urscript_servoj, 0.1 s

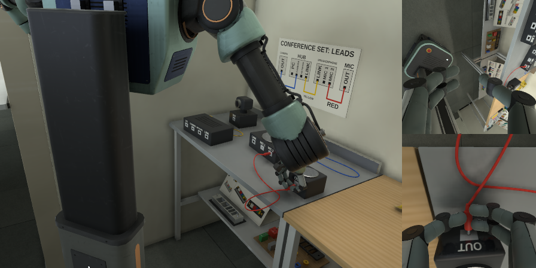R joints -18 38 99 35 -71 -47, 360 -427 31, 14 -1 -99, 60 79 7, 4, tips 0 -12 131, 12 8 131, -12 10 131. L joints -55 111 107 163 -26 89, 373 346 179, 13 -57 -81, 59 -62 52, 30, tips 0 24 146, 12 -23 147, -12 -23 147. Torso joints 896. Base. Camera -600 -439 608, 87 32 -39, 36 -93 3
servoj([-0.3079, 0.6641, 1.7219, 0.6139, -1.2478, -0.8151]) # right
rq_move(247) # right
set_thumb([0.000, -0.012, 0.131]) # right
set_index([0.012, 0.008, 0.131]) # right
set_middle([-0.012, 0.010, 0.131]) # right
servoj([-0.9628, 1.9453, 1.8623, 2.8490, -0.4519, 1.5516]) # left
rq_move(195) # left
set_thumb([0.000, 0.024, 0.146]) # left
set_index([0.012, -0.023, 0.147]) # left
set_middle([-0.012, -0.023, 0.147]) # left
set_torso([0.896])
set_base([0.000, 0.000, 0.0000])

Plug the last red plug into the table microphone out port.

servoj([-0.4310, 0.8129, 1.6780, 0.9758, -0.9137, -0.9056]) # right
rq_move(255) # right
set_thumb([0.000, 0.002, 0.120]) # right
set_index([0.012, -0.004, 0.122]) # right
set_middle([-0.012, -0.003, 0.123]) # right
servoj([-0.9661, 1.9520, 1.8597, 2.8610, -0.4522, 1.5439]) # left
rq_move(194) # left
set_base([0.000, 0.000, -0.0002])
